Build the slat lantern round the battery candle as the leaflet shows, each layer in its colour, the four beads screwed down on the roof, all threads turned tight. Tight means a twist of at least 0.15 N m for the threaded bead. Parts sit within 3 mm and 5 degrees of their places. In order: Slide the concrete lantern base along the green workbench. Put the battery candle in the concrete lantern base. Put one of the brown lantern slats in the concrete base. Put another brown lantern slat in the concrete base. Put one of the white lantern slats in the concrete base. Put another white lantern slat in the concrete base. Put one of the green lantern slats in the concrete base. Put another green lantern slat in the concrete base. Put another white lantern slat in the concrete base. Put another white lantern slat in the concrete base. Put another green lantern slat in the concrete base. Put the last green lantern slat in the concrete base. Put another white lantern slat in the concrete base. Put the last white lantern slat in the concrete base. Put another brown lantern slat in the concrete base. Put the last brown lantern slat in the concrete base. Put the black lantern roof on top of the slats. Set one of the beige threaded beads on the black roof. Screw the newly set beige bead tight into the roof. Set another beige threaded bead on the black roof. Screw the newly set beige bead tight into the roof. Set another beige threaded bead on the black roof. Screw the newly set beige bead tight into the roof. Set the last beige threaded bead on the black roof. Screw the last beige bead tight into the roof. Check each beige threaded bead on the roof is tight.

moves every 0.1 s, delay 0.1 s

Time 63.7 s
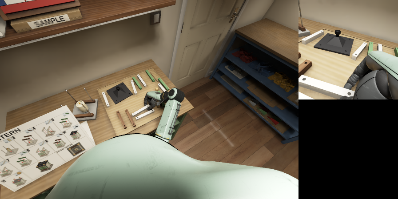C556 R495683356464591479450500587003t519541648i522572649m508553585r486549575e506658268

R481465517499497500500t502515496m500500496r500501497
R472471524500496500500
R465478529500496501500i502485495m500500496r500501497
R461481529500495501500
R459481527500493501500m500500497r500501497
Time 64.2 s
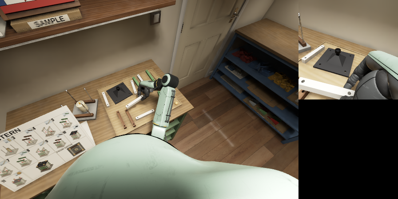C556 R483668366465591477446501584002t519541648i522573650m508553580r486550571e505654281

R457482523500491501500m500501498
R454482519500489500500
R452482513500487500500
R451483508500486501500
R451483504501484501500
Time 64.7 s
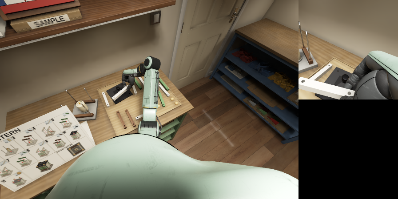C556 R456656378471590468428502570003t519541648i522573650m508554576r486551568e495642302

R451483500501483501500
R452484497500483501500
R454484495499483501500
R457484493499482501500
R459485491500482501500t504514496m500500499r500501499
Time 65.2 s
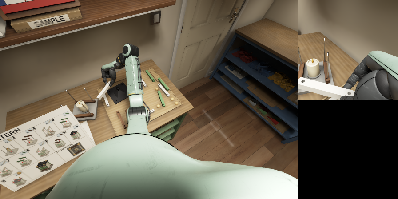C556 R432648377481590460411501545003t519541648i522573650m508554576r486551568e484632312

R461486489500483501500
R462486487500483501500
R462486486499482501500
R463486486499482500500
R467492488500485500500
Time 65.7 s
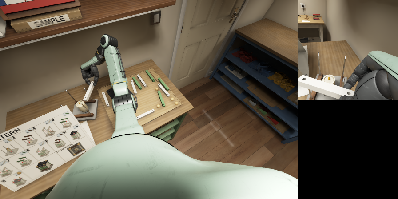C556 R410640370496589455401500511003t520541648i522572650m508554575r486552567e469619320

R473502490500488501500
R483506493500492501500
hold
R500500500500500500500
hold
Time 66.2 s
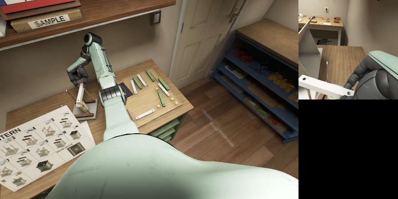C556 R399640365504589455400500491003t520541648i522572650m508554575r486552567e460610322

hold
R500501501502501500500
R500502502503502500500
R501502501503501500500
R501502500
